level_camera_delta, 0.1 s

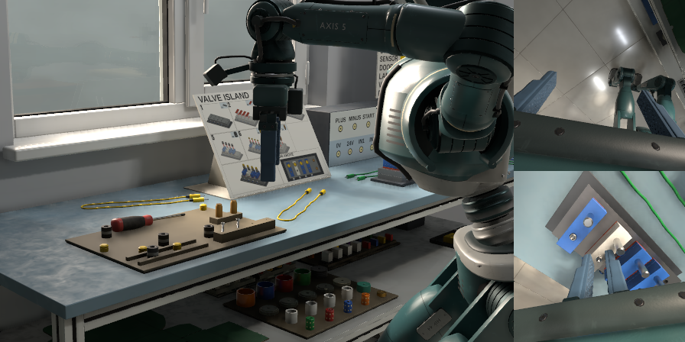R 449 390 2139, 0 100 0, -20 0 98, 17. L 23 216 1072, 0 100 0, 8 0 100, 110. Base. Camera 475, 0 21 98, 100 -1 0

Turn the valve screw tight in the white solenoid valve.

R500500500500443499500 L500501500
